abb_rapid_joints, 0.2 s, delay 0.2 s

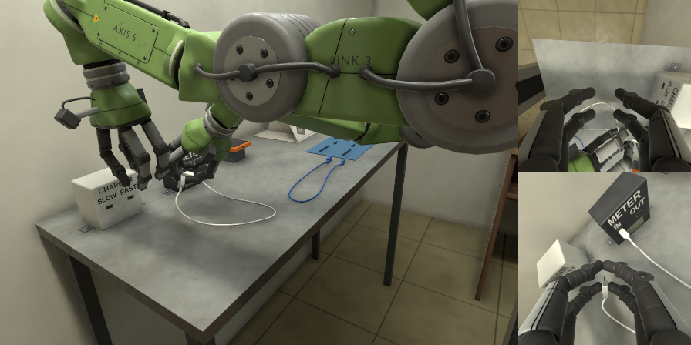R joints -44 -15 51 75 123 91 -33, 535 69 91, 71 1 -70, -47 -74 -49, 0, tips 18 -8 146, 18 4 146, -18 11 146, -18 -11 146. L joints 3 -14 94 32 72 -156 -113, 488 199 138, -9 -8 -99, 100 1 -9, 27, tips 18 21 147, 18 -21 147, -18 -21 146, -18 22 147. Torso joints 737. Base. Camera 26 495 343, 55 -74 -38, -82 -57 -5
T_ROB_R: MoveAbsJ [-43.9,-15.3,50.7,75.3,123.0,90.9,-32.5], vmax, fine, tool0;
T_ROB_R: g_MoveTo 0.0;
T_ROB_R: Set_thumb [18.4,-8.3,146.0];
T_ROB_R: Set_index [18.4,4.3,146.3];
T_ROB_R: Set_middle [-18.4,10.8,146.3];
T_ROB_R: Set_ring [-18.4,-10.7,146.1];
T_ROB_L: MoveAbsJ [2.9,-14.4,93.6,31.6,72.0,-155.9,-113.2], vmax, fine, tool0;
T_ROB_L: g_MoveTo 26.7;
T_ROB_L: Set_thumb [18.4,21.4,146.7];
T_ROB_L: Set_index [18.4,-21.3,146.5];
T_ROB_L: Set_middle [-18.4,-21.2,146.2];
T_ROB_L: Set_ring [-18.4,21.7,146.8];
Set_torso [737.1];
Set_base [0.0,0.0,0.0];

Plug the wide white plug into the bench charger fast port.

T_ROB_R: MoveAbsJ [-51.1,-25.5,35.5,92.1,103.6,70.3,29.0], vmax, fine, tool0;
T_ROB_R: Set_thumb [18.4,-5.2,144.5];
T_ROB_R: Set_index [18.4,0.2,144.4];
T_ROB_R: Set_middle [-18.4,5.4,144.5];
T_ROB_R: Set_ring [-18.4,-5.4,144.3];
T_ROB_L: MoveAbsJ [-5.4,-0.7,89.9,17.1,76.1,-152.3,-104.9], vmax, fine, tool0;
T_ROB_L: Set_thumb [18.4,21.1,146.4];
T_ROB_L: Set_index [18.4,-21.4,146.5];
T_ROB_L: Set_middle [-18.4,-21.4,146.2];
T_ROB_L: Set_ring [-18.4,21.6,146.8];
Set_base [0.2,0.0,0.0];
